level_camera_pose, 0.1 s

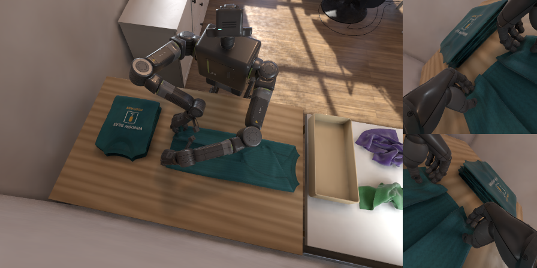R -130 1052 487, 0 100 -1, -99 -1 -11, 24, tips 14 26 125, 21 65 126, 4 64 125, -12 61 122, -28 65 109. L -167 1051 317, -1 100 0, 93 1 -37, 19, tips 14 -29 125, 21 -63 126, 4 -63 125, -13 -61 122, -28 -65 109. Base. Camera 1070, -1 92 40, 100 1 0
R467763372500600499401499489024t500500500i500500500m500500500r500500500l500500500 L458763329499600500593501463019t500500500i500500500m500500500r500500500l500500500 B500500500

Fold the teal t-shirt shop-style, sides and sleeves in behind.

R468764372500600500401500489013t501507500i500494500m500496501r500494500l500494500 L459764329500600500593500463008t501494499i500507499m500505500r500506500l501506500
